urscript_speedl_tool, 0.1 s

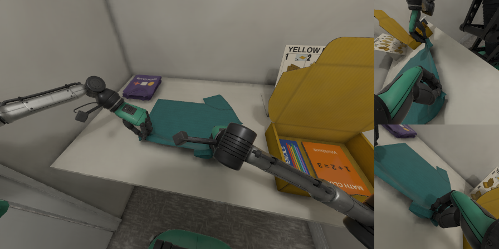R 82 394 243, 1 100 2, 19 -2 98, 0, tips 16 47 122, 29 52 125, 4 55 125, -12 50 122, -27 51 110. L -188 419 333, 2 100 -1, -98 2 20, 0, tips 15 -44 122, 22 -55 125, 4 -54 124, -13 -50 122, -28 -51 109. Base. Head 11 39. Camera 471, -2 74 68, 100 3 0

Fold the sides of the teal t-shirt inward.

speedl(in_tool([-0.003, 0.062, -0.045, 0.00, 0.00, 0.00]), a=5) # right
rq_move(255) # right
set_thumb([0.000, 0.000, 0.000]) # right
set_index([0.000, 0.000, 0.000]) # right
set_middle([0.000, 0.000, 0.000]) # right
set_ring([0.000, 0.000, 0.000]) # right
set_little([0.000, 0.000, 0.000]) # right
speedl(in_tool([-0.033, -0.003, -0.028, 0.00, 0.00, 0.00]), a=5) # left
rq_move(255) # left
set_thumb([0.000, 0.000, 0.000]) # left
set_index([0.000, 0.000, 0.000]) # left
set_middle([0.000, 0.000, 0.000]) # left
set_ring([0.000, 0.000, 0.000]) # left
set_little([0.000, 0.000, 0.000]) # left
set_base([0.000, 0.000, 0.00])
set_head([0.00, 0.00])
